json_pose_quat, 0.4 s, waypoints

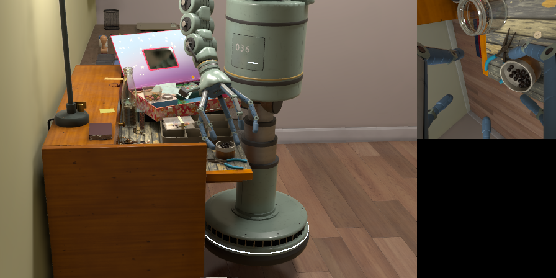R 595 201 72, 36 59 -72, -93 31 -21, 117, tips 0 -65 192, 61 -20 191, 38 52 191, -38 52 191, -61 -20 191. Camera 1848 879 641, -79 -48 -38, -52 85 2
{"arm": {"position": [0.595, 0.201, 0.072], "rotation": [0.352, -0.572, 0.729, 0.131], "gripper": 0.117, "thumb": [0.000, -0.065, 0.192], "index": [0.061, -0.020, 0.191], "middle": [0.038, 0.052, 0.191], "ring": [-0.038, 0.052, 0.191], "little": [-0.061, -0.020, 0.191]}}

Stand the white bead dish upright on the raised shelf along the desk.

{"arm": {"position": [0.596, 0.200, 0.067], "rotation": [0.353, -0.571, 0.730, 0.129], "thumb": [0.000, -0.064, 0.191], "index": [0.062, -0.019, 0.191], "ring": [-0.038, 0.053, 0.191], "little": [-0.062, -0.019, 0.191]}}
